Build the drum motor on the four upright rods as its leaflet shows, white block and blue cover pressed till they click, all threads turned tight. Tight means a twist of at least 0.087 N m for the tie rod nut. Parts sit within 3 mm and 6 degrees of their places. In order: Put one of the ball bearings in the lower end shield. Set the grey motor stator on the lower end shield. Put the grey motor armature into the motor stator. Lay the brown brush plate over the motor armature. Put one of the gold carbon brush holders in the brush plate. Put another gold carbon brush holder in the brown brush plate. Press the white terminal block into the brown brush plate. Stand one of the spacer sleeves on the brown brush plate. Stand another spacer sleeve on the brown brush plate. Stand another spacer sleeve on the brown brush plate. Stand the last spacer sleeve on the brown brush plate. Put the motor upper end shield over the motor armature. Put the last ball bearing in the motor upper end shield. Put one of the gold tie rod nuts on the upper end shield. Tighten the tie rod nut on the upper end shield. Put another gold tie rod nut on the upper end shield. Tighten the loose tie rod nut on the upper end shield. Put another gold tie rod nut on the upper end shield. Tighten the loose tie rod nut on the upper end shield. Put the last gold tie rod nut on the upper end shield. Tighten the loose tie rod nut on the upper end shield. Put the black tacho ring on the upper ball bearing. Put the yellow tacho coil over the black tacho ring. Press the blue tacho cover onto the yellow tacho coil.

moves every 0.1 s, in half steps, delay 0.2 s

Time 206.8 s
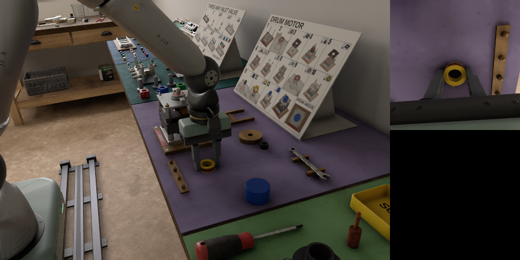C528 R500612411500600500405500469037e442494377

R510494463
R510496463
R507502469
R504506480
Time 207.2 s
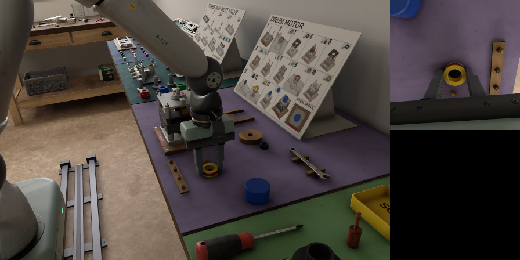C528 R502611404500600500405500469037e441493374

R503506492
hold
R500502500500500500514
hold
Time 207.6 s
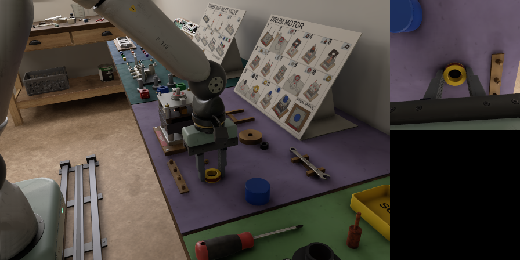C528 R503612401500600500405500469037e442493373

hold
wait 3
R499472506500490500500
R498448514500474500500
R495458530500442500500
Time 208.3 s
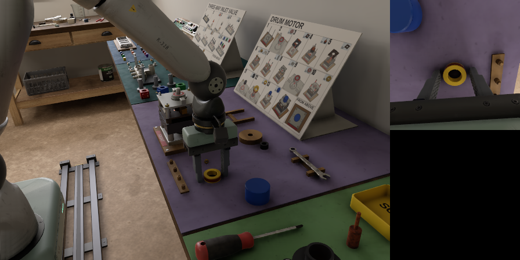C528 R502612402499600500405500468051e440493372

R491482545500412500500
R490494553500400500500
R490496551500402500469
R491498541500422500500
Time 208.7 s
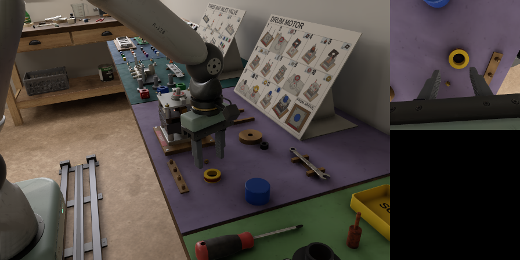C528 R501604409500600500433500426051e439492372

R495498528500446500500
R499498512500472500500
R500500504
hold
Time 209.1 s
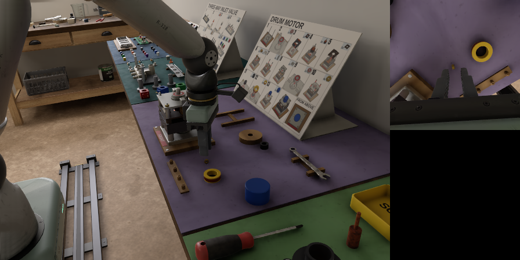C528 R500604417500600499479499402020e441493372

hold
R500516496502492500500
R501532494502486500500
R501534494500490500500
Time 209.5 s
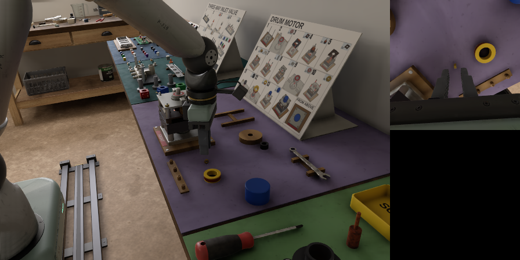C528 R500605417500600500483500401020e442493371

R498526496
R497514494
R499504494
R501498494
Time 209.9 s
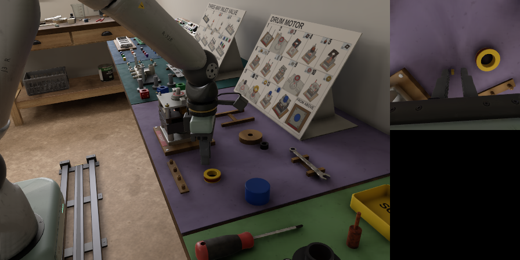C528 R499611416500600500487500401020e445495371

R501498492
R499498492
R499496492
R500490498
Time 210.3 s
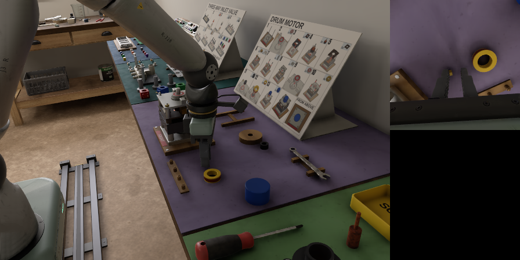C528 R499610414500600500487500401020e444494371

R500484504
R501480510
R501478510
R501486506
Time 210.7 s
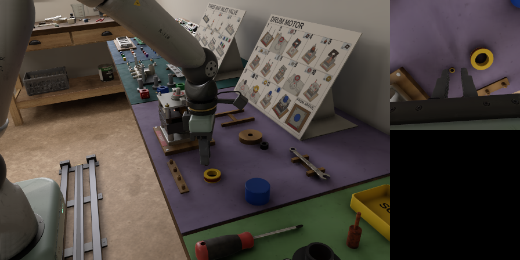C528 R499607415500600500487500401020e443493370

R500496502
hold
hold
R500516500
R500530500
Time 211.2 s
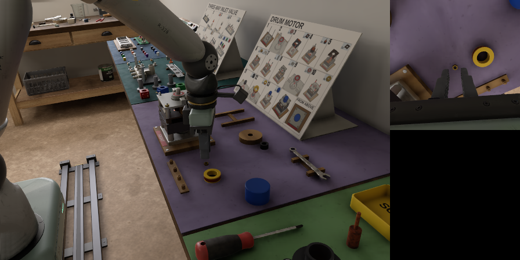C528 R499605415500600500487500401020e442493371

R500532500
R500526500
R500516500
hold
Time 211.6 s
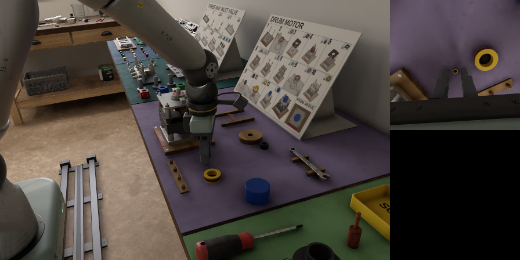C528 R499611415500600500487500401020e445495371

hold
R500498500500498500480
hold
R500500500
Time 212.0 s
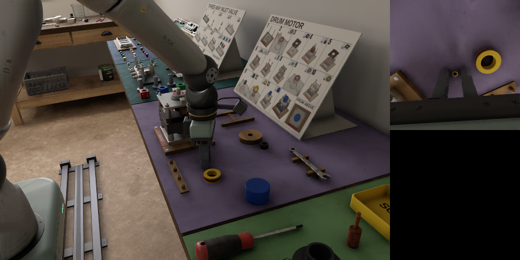C528 R499612415500600500487500401020e446495371

hold
hold
hold
R500470500
R500434500
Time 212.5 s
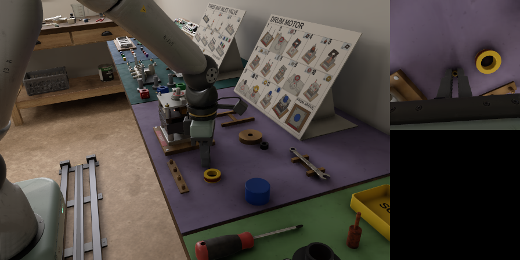C528 R499612415500600500488500401009e446495371

R500404500
R497388506500498500500
R488382519500490500500
R474392537500480502500
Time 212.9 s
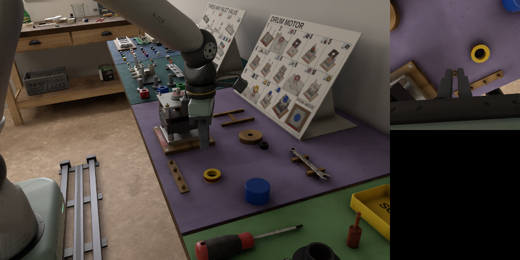C528 R499593416500600500489500401009e435490369

R455422565500466502500
R440454590500456500500
R433484601500450500500
R432504603500446500500
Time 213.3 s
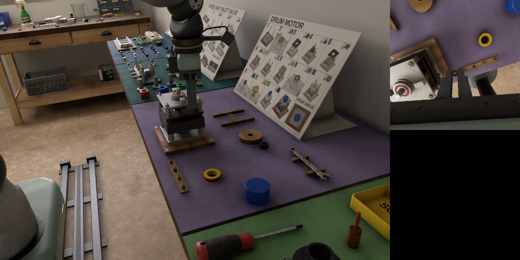C528 R490575429500600500512500401009e427487372

R432512603500446500500
R433512597500450500500
R445510579500460500500
R464506554502472500500
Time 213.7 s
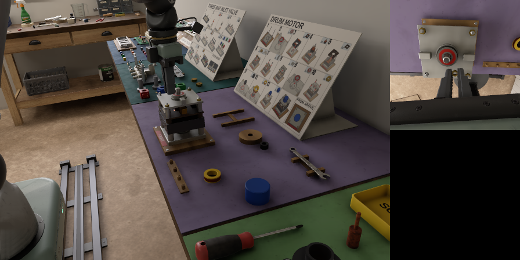C528 R475576452500600499551499414009e431489378

R483502526502486502500
R495500508
R500500500500500500500
hold
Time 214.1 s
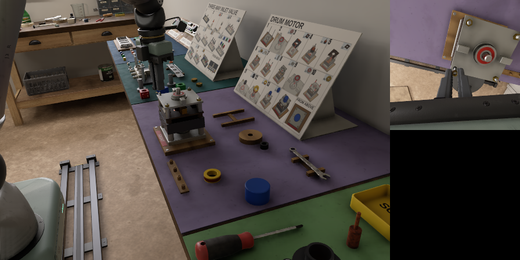C528 R470577459500600500562500421009e433490382

R500502498
R502510498
R500516498
R500518500
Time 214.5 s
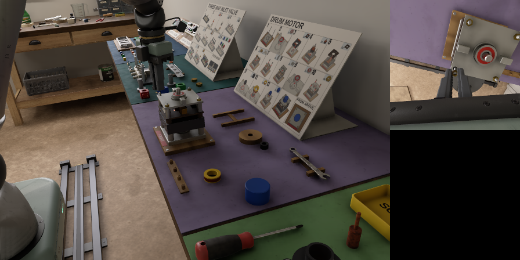C528 R470578459500600500562500421009e433490382

R500514500
R500508500
hold
hold
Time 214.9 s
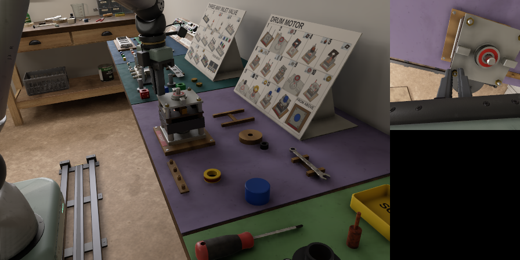C528 R470581459500600500562500421009e434491382

R500502500500550500500
R500502500500600500500
R500502500500616500500
R500502500500616500500
R500500500500616500500
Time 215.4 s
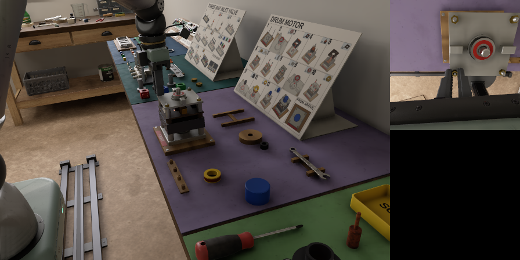C528 R470581459500600500518500402009e431490384

R500500500500616500500
R500500500500618500500
R500500500500618500500
R500500500500616500500
